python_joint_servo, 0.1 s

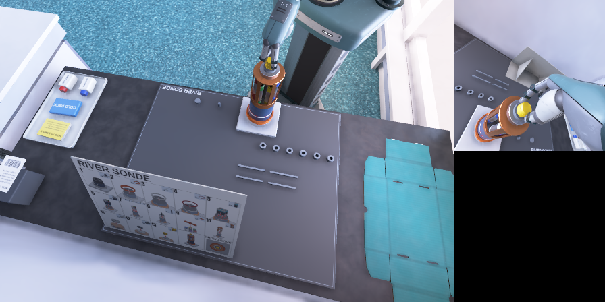R joints -13 -7 133 17 0, 461 111 301, 0 0 -100, 97 24 0, 2, tips 1 34 124, 29 57 125, 6 45 70. Torso joints 612. Base. Camera 823 347 732, -23 -28 -93, -74 68 -2
arm.servo_j([-0.235, -0.129, 2.325, 0.300, -0.004])
arm.gripper.move(0.002)
arm.move_thumb(0.001, 0.034, 0.124)
arm.move_index(0.029, 0.057, 0.125)
arm.move_middle(0.006, 0.045, 0.070)
torso.move(0.612)
base.move(0.000, 0.000, 0.000)

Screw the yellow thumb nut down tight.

arm.servo_j([-0.236, -0.128, 2.324, 0.301, -0.003])
arm.gripper.move(0.000)
arm.move_thumb(0.014, 0.042, 0.123)
arm.move_index(0.024, 0.048, 0.122)
arm.move_middle(0.006, 0.044, 0.070)
